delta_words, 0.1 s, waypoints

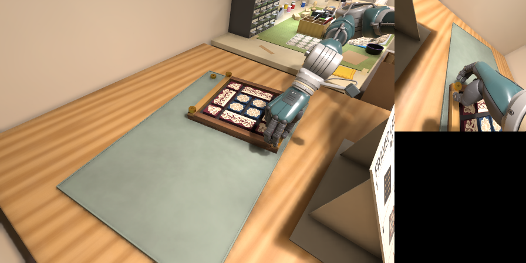R 245 465 508, -3 100 -2, -79 -4 -61, 35, tips 14 23 124, 23 72 125, 5 73 126, -10 41 60, -22 40 55. Base. Camera 522, 2 66 75, 100 -3 0

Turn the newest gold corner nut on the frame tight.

R left 4 up 7 away 2 ccw 43 close 1t501500500i500498500m501497500r500499505l501500504 B500500500
